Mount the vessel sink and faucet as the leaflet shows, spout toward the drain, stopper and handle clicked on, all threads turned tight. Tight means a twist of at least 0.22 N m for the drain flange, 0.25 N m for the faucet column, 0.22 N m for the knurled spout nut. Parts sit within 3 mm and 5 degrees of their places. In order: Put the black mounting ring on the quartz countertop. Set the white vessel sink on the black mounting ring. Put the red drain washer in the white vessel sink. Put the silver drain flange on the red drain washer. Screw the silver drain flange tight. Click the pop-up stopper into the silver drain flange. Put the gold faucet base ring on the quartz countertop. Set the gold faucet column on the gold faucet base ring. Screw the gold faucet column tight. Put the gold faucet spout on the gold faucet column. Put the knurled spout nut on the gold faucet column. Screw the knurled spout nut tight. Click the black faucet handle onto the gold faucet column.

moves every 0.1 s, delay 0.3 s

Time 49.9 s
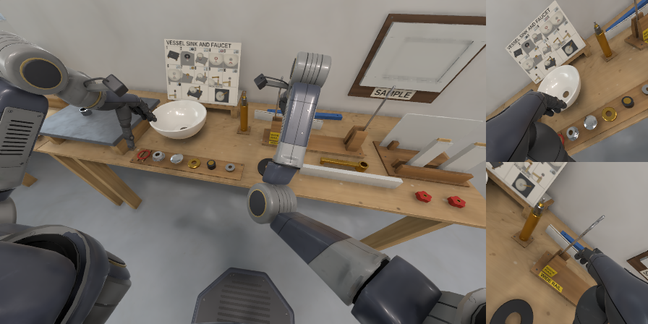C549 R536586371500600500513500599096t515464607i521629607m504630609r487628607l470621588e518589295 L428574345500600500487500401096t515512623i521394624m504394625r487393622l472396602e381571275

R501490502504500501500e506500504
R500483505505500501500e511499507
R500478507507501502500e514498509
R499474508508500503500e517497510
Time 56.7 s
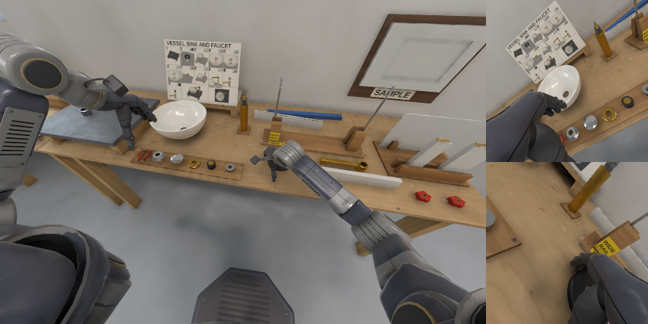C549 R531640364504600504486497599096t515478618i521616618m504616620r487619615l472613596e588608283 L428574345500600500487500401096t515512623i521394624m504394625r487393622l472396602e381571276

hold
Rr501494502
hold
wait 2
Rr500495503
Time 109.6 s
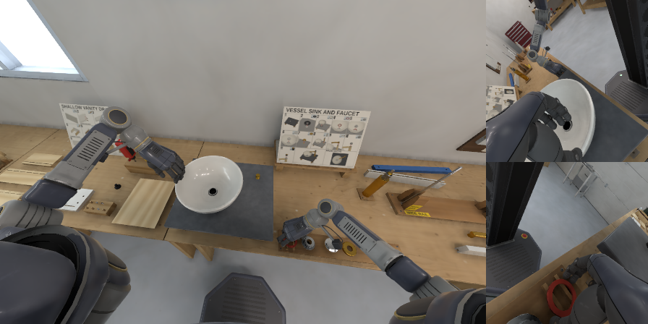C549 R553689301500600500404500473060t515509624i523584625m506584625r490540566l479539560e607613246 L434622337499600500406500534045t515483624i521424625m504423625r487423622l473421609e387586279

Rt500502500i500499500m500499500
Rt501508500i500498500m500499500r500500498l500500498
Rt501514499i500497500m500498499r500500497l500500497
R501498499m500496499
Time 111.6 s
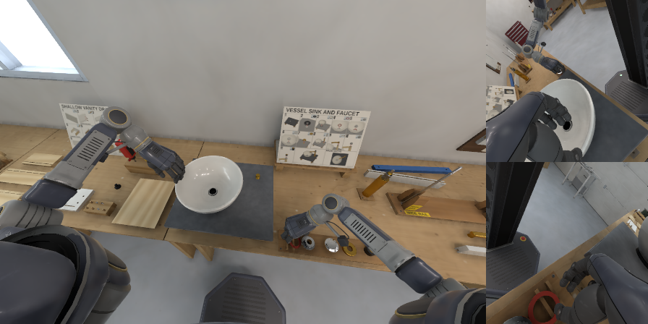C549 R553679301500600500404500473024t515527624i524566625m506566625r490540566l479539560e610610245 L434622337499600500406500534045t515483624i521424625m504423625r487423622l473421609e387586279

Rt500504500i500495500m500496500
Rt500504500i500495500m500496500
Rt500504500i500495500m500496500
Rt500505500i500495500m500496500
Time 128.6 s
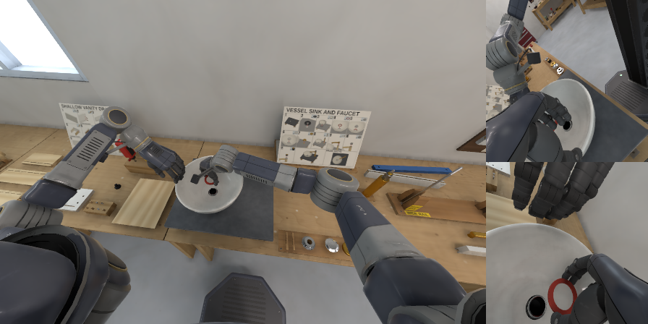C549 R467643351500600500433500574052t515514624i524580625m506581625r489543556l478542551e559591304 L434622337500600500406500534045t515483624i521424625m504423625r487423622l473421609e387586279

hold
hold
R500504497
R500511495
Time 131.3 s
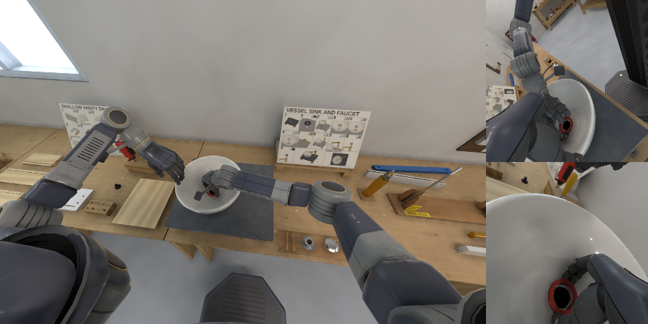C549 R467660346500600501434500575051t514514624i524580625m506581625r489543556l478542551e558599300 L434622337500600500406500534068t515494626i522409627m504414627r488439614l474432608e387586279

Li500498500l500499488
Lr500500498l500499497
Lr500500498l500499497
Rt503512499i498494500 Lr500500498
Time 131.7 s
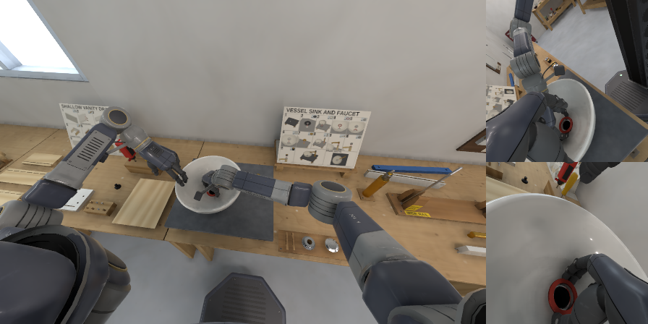C549 R467660346500600501434500575051t514514624i524580625m506581625r489543556l478542551e558599300 L434622337500600500406500534096t516512623i524395624m506394626r490461570l479462563e387586279

Lr500500498l500500499
hold
hold
Lr500499499
hold
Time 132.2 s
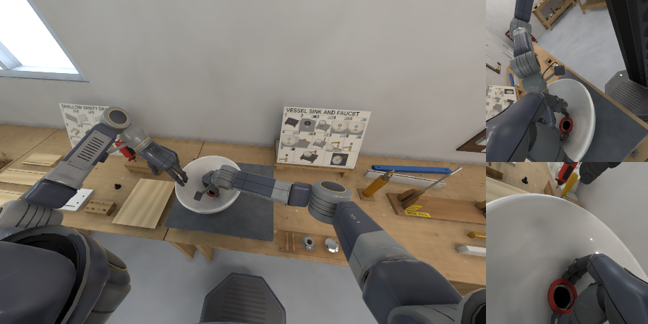C549 R467660346500600501434500575052t515514624i524580625m506581625r489543556l478542551e558599300 L434622337500600500406500534096t516512623i524394624m506394626r490461568l479460560e387586279

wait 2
Rt500507500i500496500m500497500 Lt499488502i500510502m500506500
Rt500501500i500499500m500499500 Lt499483502i500515502m500512500
Rt500499500i500501500m500501500 Li500514501m500511500
R501500499t500497500i500503500m500503500 Lt500490500i500509500m500511500
Rt500496500i500504500m500504500 Lt500491499i500509499m500512499
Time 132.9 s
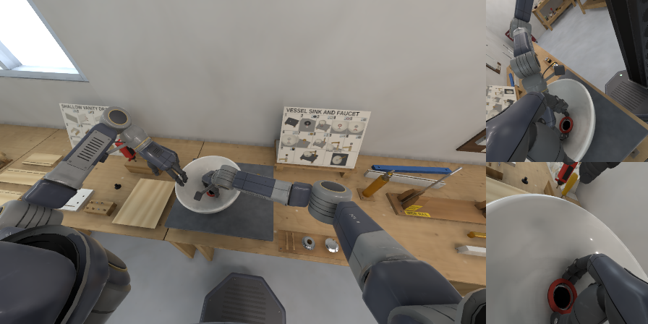C549 R466660346500600500434500575052t516514625i523581626m506581625r489543556l478542551e558599300 L434622337500600500406500534092t515506624i524400626m506397626r490460567l479461560e387586279

Rt500493500i500507500m500506500r500499501l500499501 Lt500496500m500511500
Rt500491500i500509500m500508500r501497503l500500503 Lt500496500i500503500m500505500
Rt499491500i500509500m500508500r500498506l500499504 Lt500496500i500501500r500500499
Rt499493500i500507500m500506500r500499504l501498506 Lt501485499i500506500m500505499r500500498l500500498
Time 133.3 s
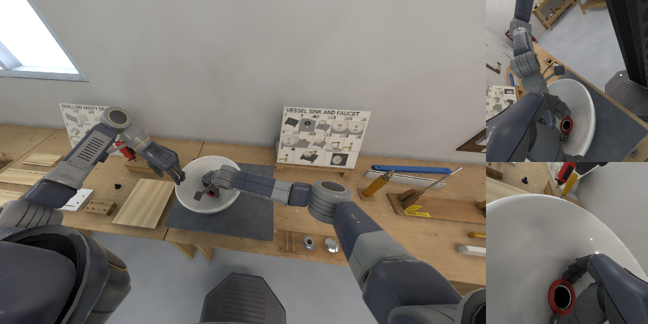C549 R466660346500600500434500575058t516511624i523583626m506584625r490543556l478542551e558599300 L434622337500600500406500534062t515491624i523415626m506413625r490460567l479461560e387586279

Rt499495499i500504499r500500503 Lt500499500i500501500m500502500r500500499l500501500
Rt500498500m500501500r500500505l501499504 Lt500503500m500501500
Rt500504500i500499500m500497500r500500504 Li500498500m500498501r500500501l500500501
Rt500510500i500495501m500494500r500501500l501500499 Lm500499500
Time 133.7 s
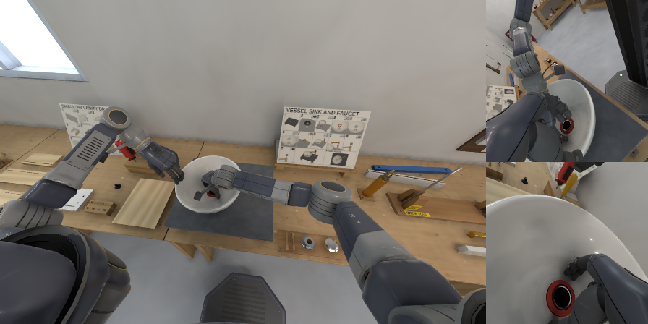C549 R466660346500600501434500575073t515504625i523592626m506592625r490540561l478540557e558599300 L434622337500600500406500534048t515482624i523420625m506419625r490460565l479461559e387586279

Rt500513500i500494501m500493500r500500497
R501499499i500494500m500494500r500500497l501500497 Lt500501500
R502496499t500493500i500499500m500503500r500500502l500500502
R504490499r500500502l500500502
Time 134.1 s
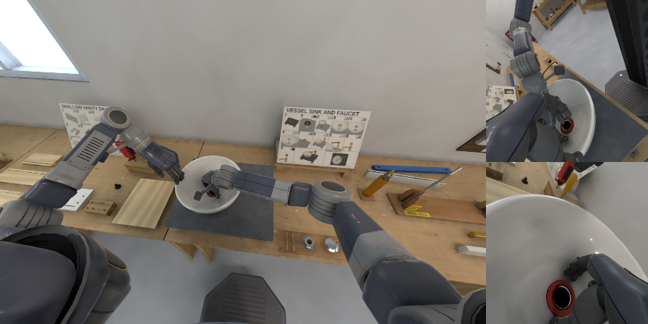C549 R466660346500600501434500575065t515509625i523591626m506588625r490540564l479539558e558599300 L434622337500600500406500534055t515488624i523418625m506418625r490460566l478461560e387586279

R507480500r500500502
R513471499500502500500r500500502l500500501
R520463499500503500500e519487505
R524459499500503500500e523485505 L503499498
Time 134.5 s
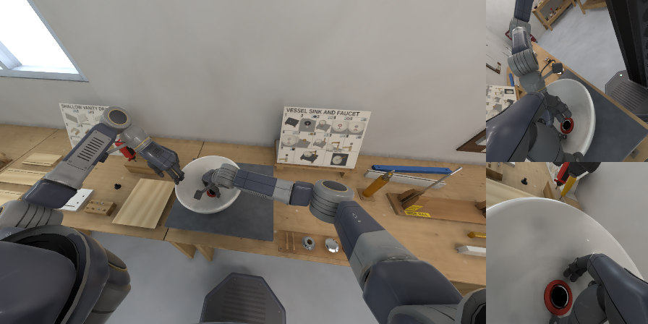C549 R467658346500600501434500575065t515508625i523588626m506588625r490540564l479539559e559598300 L434622337500600500406500534055t515489624i523418625m506418625r490460566l478461560e387586279

R527458499500504500500e523486503 L509499497500499500500
R528457498500504500500e523485502 L517499494500497500500
R529457498499504500500e522483502 L528499491500496500500
R529457499499504500500e521483501 L539500488500494500500
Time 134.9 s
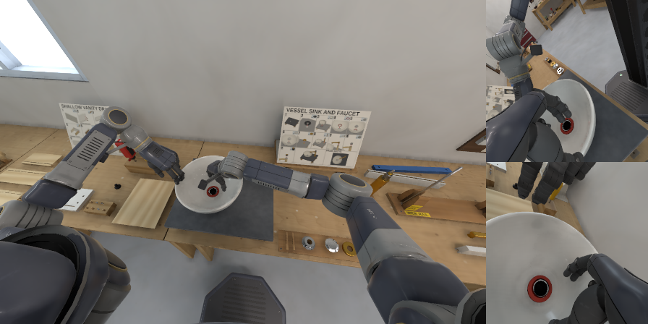C549 R476641346500600501437499578070t515504625i523589626m506589625r490540566l479539560e567593302 L435622336500600500406500534056t515489624i523418625m506418625r490460566l478461560e387586279

R529458499500504500500e520482500 L547499486500493500500
R531462499500504499500 L552499485500492500500
R535468498500504500500 L553500484500492500500
R539477498500504500500 L553499484500492499500e510506512
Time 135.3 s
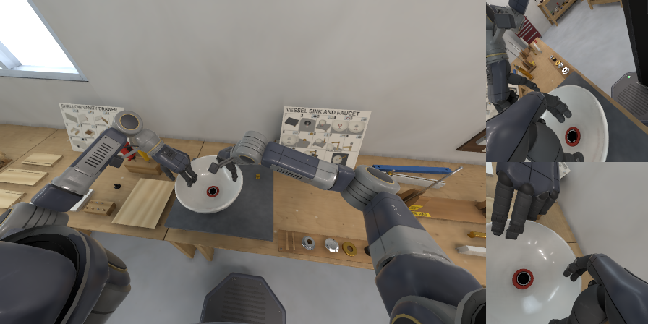C549 R488622346500600501442499582070t515504625i523589626m506589625r490540566l479539560e578586302 L448622333499600499404500526056t515489624i523418625m506418625r490460566l478461560e388588279

R544487499499504500500 L553499485501491499500e511503516
R548493499499504500500 L553499484501491500500e514503520
R550498498500504500500 L552499484500492500500e518503524
R551499498500504500500 L552501485500492499500e522502526
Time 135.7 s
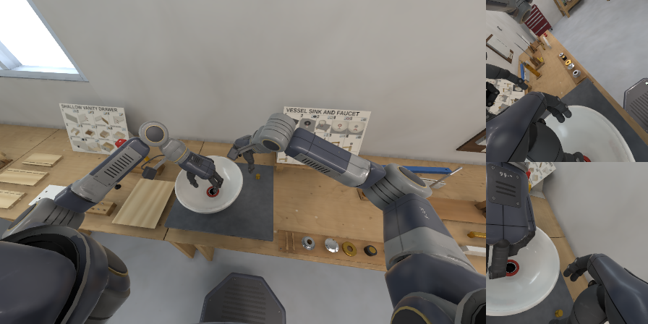C549 R504610345500600501448499585070t515504625i523589626m506589625r490540566l479539560e589582299 L471622326499600499401500514056t515489624i523418625m506418625r490460566l478461560e392592283

R551500498500504500500 L551504485500492499500e525502526
R551500498500504499500 L549509485500492500500e528504526
R550500498500504499500 L547515486500491500500e531508523
R550499499499504500500 L546520486500491499500e533511518
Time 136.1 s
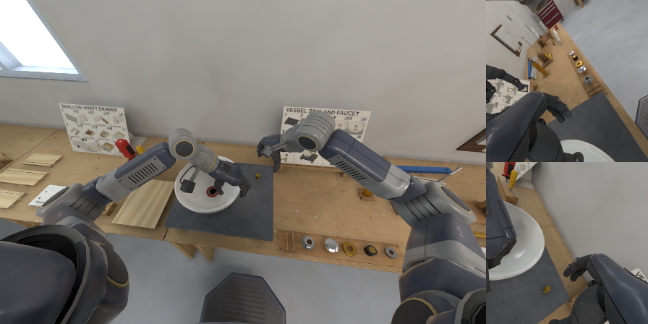C549 R526609345499600501453499588070t515504625i523589626m506589625r490540566l479539560e603584288 L494622320500600500400500502056t515489624i523418625m506418625r490460566l478461560e399593293

R550499499500504500500 L545525486501492499500
R548500499500504500500 L544528487501492500500
R543500498500504500500e512501476 L543529487500491500500
R535499499500503499500 L543529488500491500500
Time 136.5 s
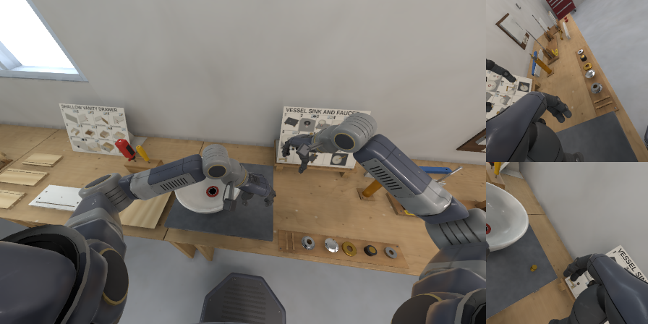C549 R546609345500600500458500591070t515504625i523589626m506589625r490540566l479539560e613586274 L513628315500600499400499491056t515489624i523418625m506418625r490460566l478461560e412596304

R523499499500502499500 L543529488501491500500
R512499499 L542528488501492499500
L542529488500492499500e542512496
L542529488500491500500e544509495
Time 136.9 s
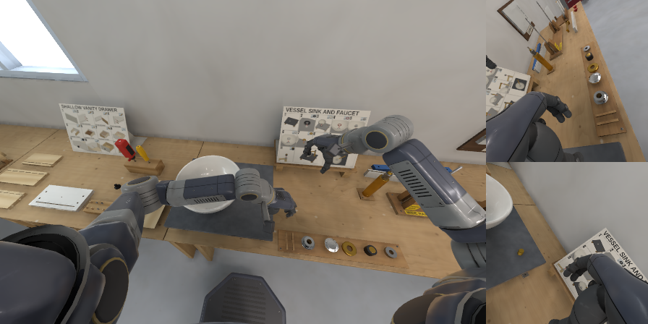C549 R565609345500600501463499593070t515504625i523589626m506589625r490540566l479539560e619587263 L532641309499600499402499479056t515489624i523418625m506418625r490460566l478461560e430603308

R498500499500500500500 L542529488501491500500e545509492
L541528489501492499500e543507490
L536525490500493499500e539504490
L529520493500494500500
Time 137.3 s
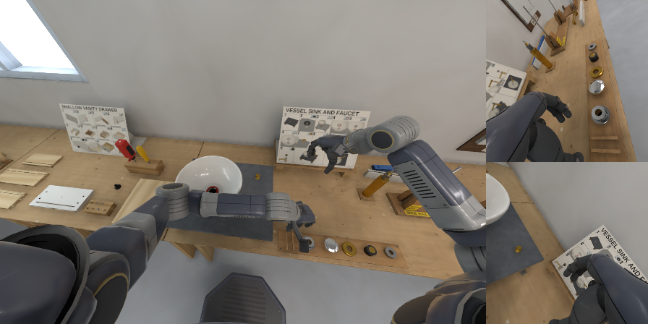C549 R568609345500600500464500593070t515504625i523589626m506589625r490540566l479539560e619587261 L554655303499600499406499465056t515489624i523418625m506418625r490460566l478461560e450609306

L519513496501495500500
L510507498
hold
L499500500
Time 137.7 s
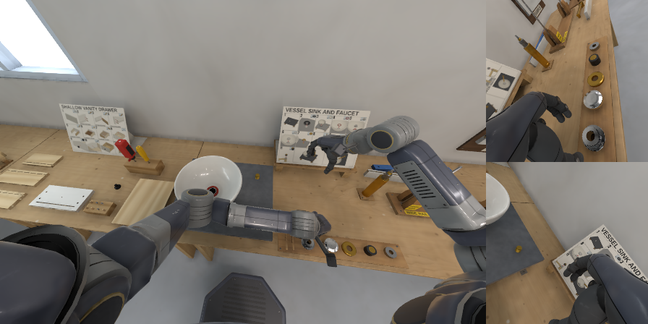C549 R568609345500600500464500593070t515504625i523589626m506589625r490540566l479539560e619588261 L569665299499600499410499457056t515489624i523418625m506418625r490460566l478461560e466611302

hold
R499499499 L499499499500499500500
hold
hold
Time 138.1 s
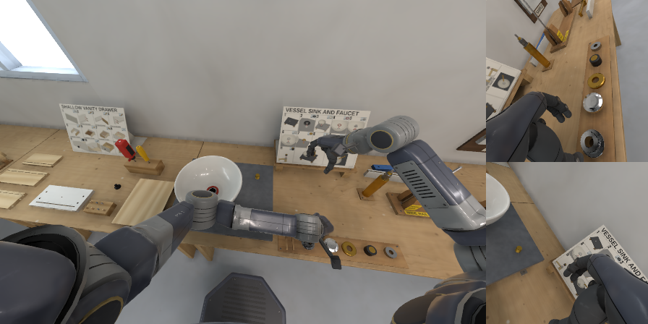C549 R568609345500600500464500593070t515504625i523589626m506589625r490540566l479539560e619588261 L571666299500600500411500455056t515489624i523418625m506418625r490460566l478461560e470611301

hold
hold
R497499499 L498500500
R496499499 L498500501
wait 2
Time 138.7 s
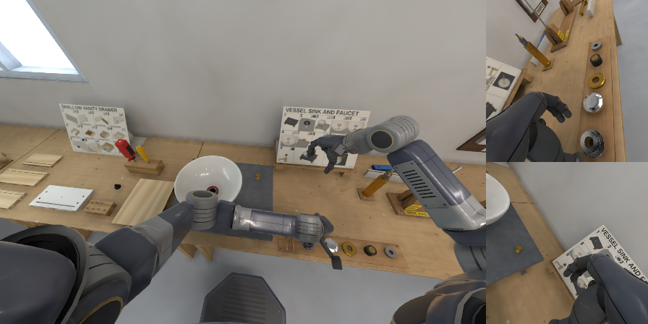C549 R568609345500600500464500593070t515504625i523589626m506589625r490540566l479539560e619588261 L571666298500600500411500454056t515489624i523418625m506418625r490460566l478461560e470611301

hold
L499505499
L499512499
L499521498
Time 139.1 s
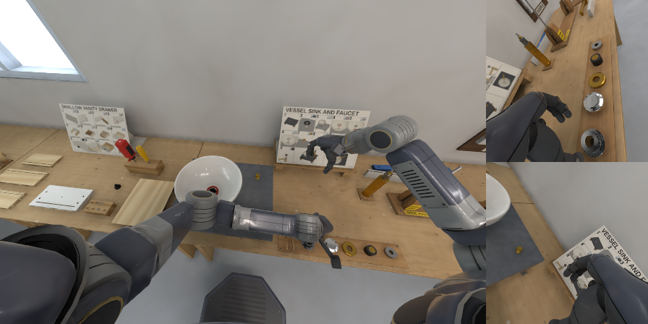C549 R567609345500600500464500593070t515504625i523589626m506589625r490540566l479539560e619587262 L571666299500600500411500455056t515489624i523418625m506418625r490460566l478461560e470611301

L499527498
L499528499
L499526499500500499500e502504495
L499521499
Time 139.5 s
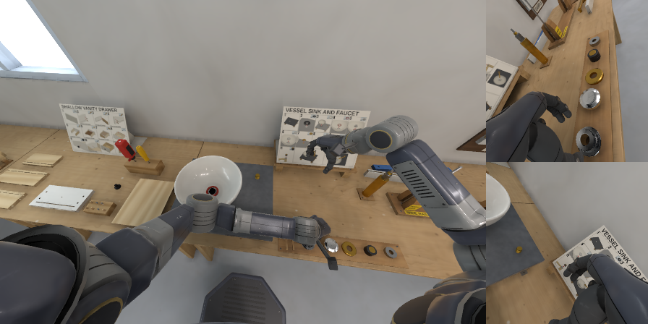C549 R567609345500600500464500593070t515504625i523589626m506589625r490540566l479539560e619587262 L571674299499600500411499455056t515489624i523418625m506418625r490460566l478461560e470612299

L498515499
L499509499
L499504499
L499501499
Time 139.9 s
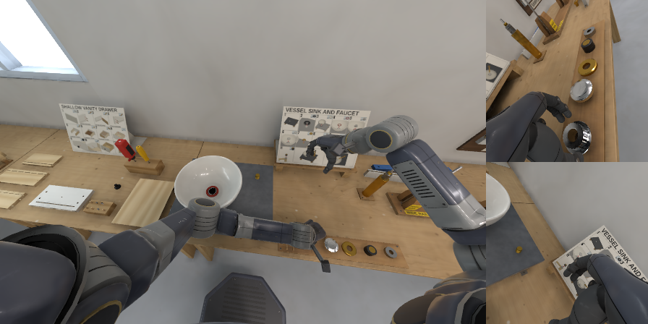C549 R567609345500600500464500593070t515504625i523589626m506589625r490540566l479539560e619587262 L571684299500600500411500455056t515489624i523418625m506418625r490460566l478461560e471615296

hold
hold
Lt500496500i500504500m500504500
Lt500495500i500505500m500505500
Lt500495500i500505500m500505500
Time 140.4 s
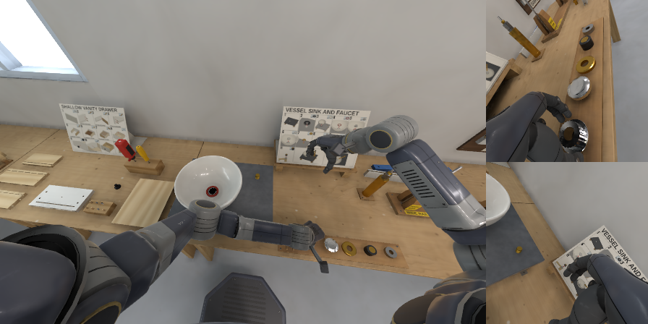C549 R567609345500600500464500593070t515504625i523589626m506589625r490540566l479539560e619587262 L571686299500600500411500455056t515489624i523418625m506418625r490460566l478461560e471615295

Lt500496500i500505500m500505500
Lt500496500i500505500m500505500
Lt500496500i500505500m500505500
Lt500496500i500505500m500505500
Lt500496500i500505500m500505500
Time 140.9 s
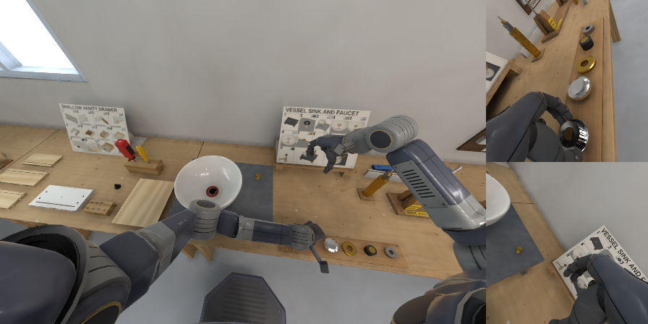C549 R567609345500600500464500593070t515504625i523589626m506589625r490540566l479539560e619587262 L571686299500600500411500455045t515483625i523424625m506424625r490460566l478461560e471615295

Lt500496499i500502499m500502499
Lt501484497i499507499m500506498r500500498l501500498
Lt502474493i499511497m500511496r500500497
Lt502471491i499513496m499513495r500500497l501500497
Lt503471491i498515496m499515495r500500497
Lr500500497l501500497
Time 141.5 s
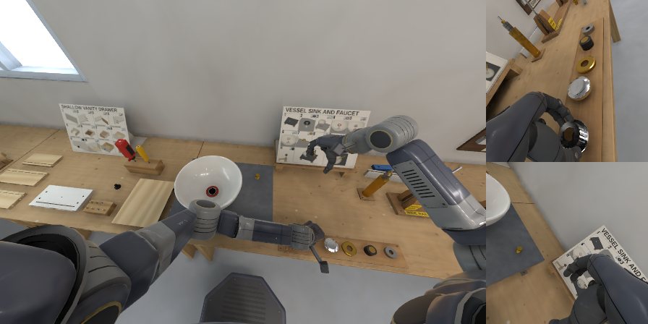C549 R567609345500600500464500593070t515504625i523589626m506589625r490540566l479539560e619587262 L571686299500600500411500455036t515480624i524429625m506429625r490460566l479461559e471615295

Lr500500497
Lr500500497l500500498
Lr500500497l500500498
hold
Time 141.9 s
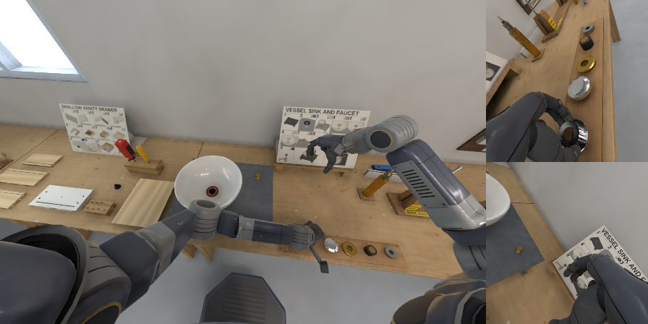C549 R567609345500600500464500593070t515504625i523589626m506589625r490540566l479539560e619587262 L571686299500600500411500455034t515478624i523430625m506429625r490460562l479461556e471615295

Lt502472491r500499498l500499498
hold
hold
L499497500r499499499l500499499
L499495500
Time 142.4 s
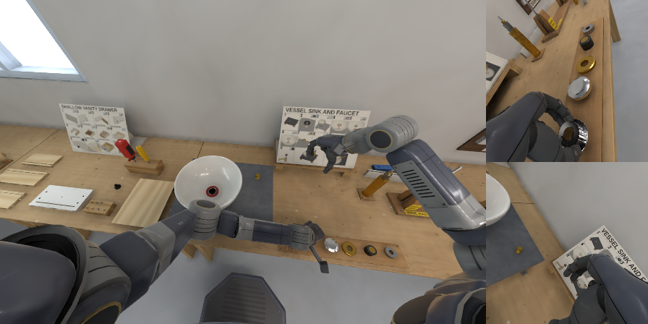C549 R567609345500600500464500593070t515504625i523589626m506589625r490540566l479539560e619587262 L571686299500600500411500455034t515478624i523430625m506429625r491460558l479460552e471615295

L499489499
L498483499r500498499l500499499
L494476501500498500500
L488471504500495500500
L481468508500492500500e483499507
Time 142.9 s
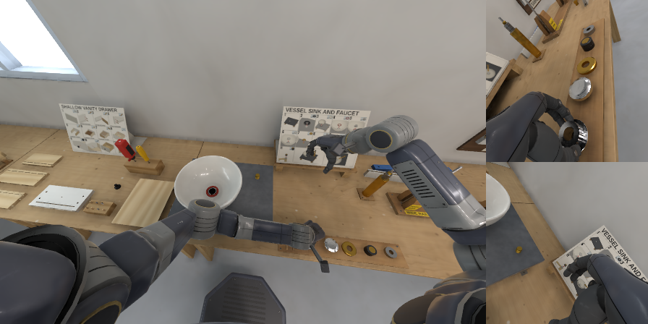C549 R567609345500600500464500593070t515504625i523589626m506589625r490540566l479539560e619587262 L571685299500600500411500455034t515478624i523430625m506429625r490459557l478459551e471615296

L474466510500489500500e479499507
L468465513500487500500
L465465514500485500500
L464464515500484501500
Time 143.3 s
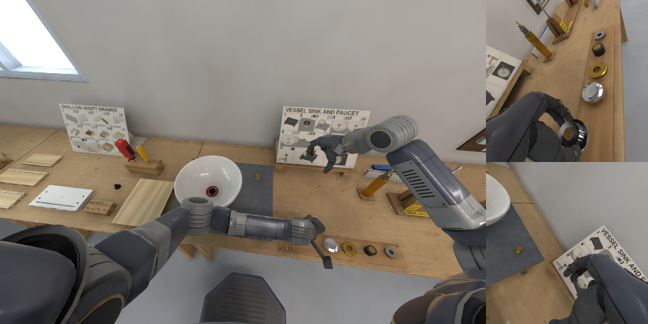C549 R567609345500600500464500593070t515504625i523589626m506589625r490540566l479539560e619587262 L566672301500600500414500448034t515478624i523430625m506429625r490457556l478458550e465615298

L464464515500484501500e482499503
L465465514500485501500e484498504
L465465514500485501500e486497503
L464464515500484501500t501472492e488496503
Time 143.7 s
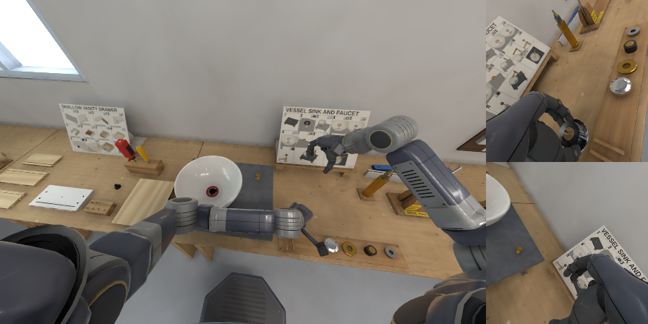C549 R567609345500600500464500593070t515504625i523589626m506589625r490540566l479539560e619588262 L552657307501600500428501431034t515478624i523430625m506429625r490457556l478458550e454616299

L464464515500484500500e490495505
L465464515500484500500
L464465515500484501500
L463468516500485501500
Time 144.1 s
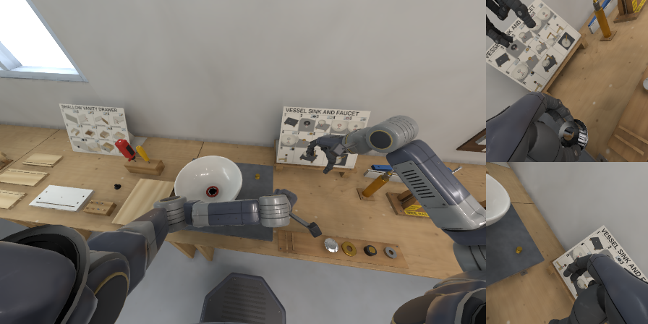C549 R568609345500600500464500593070t515504625i523589626m506589625r490540566l479539560e619588262 L539643313501600500443500418034t515478624i523430625m506429625r490457556l478458550e448616300

L462473516500485501500
L459480517500484500500e484496501
L456488519500484500500e478498497
L453494520500484501500e475502492
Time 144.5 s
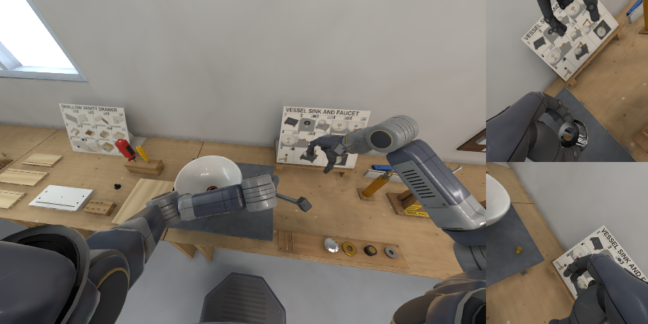C549 R568609345500600500464500593070t515504625i523589626m506589625r490540566l479539560e619587262 L521626321501600500467500405034t514478624i523430625m506429625r490457556l478458550e444613302

L452498520500485501500e475504488
L453500520500485500500e475504486
L454502520500484500500e477504485
L456507519500484501500e480506483
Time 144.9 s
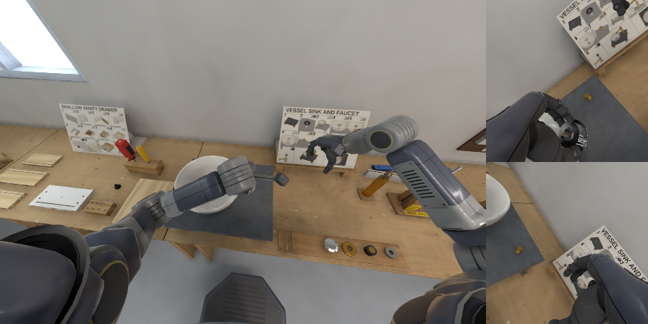C549 R568609345500600500464500593070t515504625i523589626m506589625r490540566l479539560e619588262 L505621328501600500488500401034t514478624i523430625m506429625r490457556l478458550e435613300

L458514517500485501500e483509479
L462523515500485500500e486512474
L466529514500485500500e491513473
L471530512500486500500e495511475
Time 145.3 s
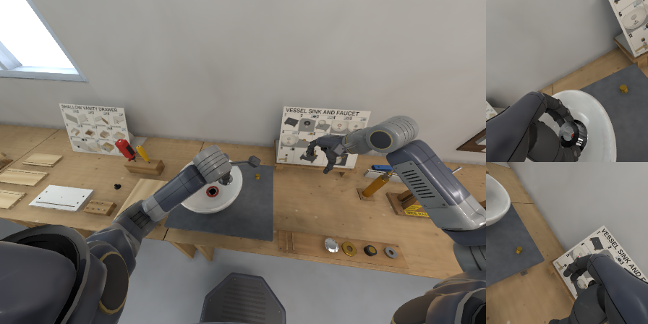C549 R568609345500600500464500593070t515504625i523589626m506589625r490540566l479539560e619588262 L482623339500600500515500401034t514478624i523430625m506429625r490457556l478458550e425616293

L476528510501488501500e498509480
L483520507501491501500e499506487
L490512503500495500500
L496504501500498500500
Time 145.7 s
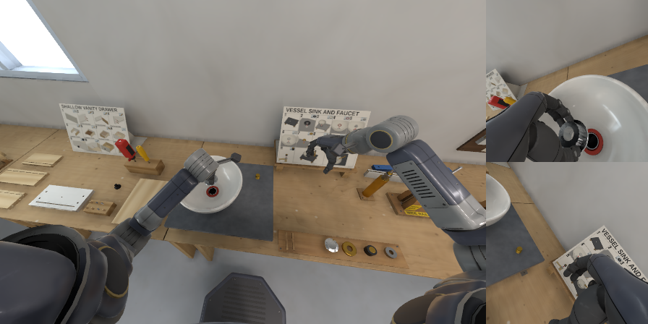C549 R568609345500600500464500593070t515504625i523589626m506589625r490540566l479539560e619588262 L467635345501600499537499407034t514478624i523430625m506429625r490457556l478458550e420621281

L498500499
hold
hold
Lt503471491
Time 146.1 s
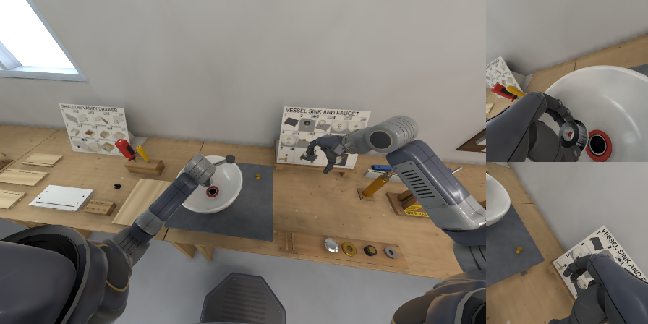C549 R568609345500600500464500593070t515504625i523589626m506589625r490540566l479539560e619588262 L462641348500600500545500411034t514478624i523430625m506429625r490457556l478458550e420623277

hold
L500499499
hold
L500499499
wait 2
L502505498
L504513498
L506520497501500499500
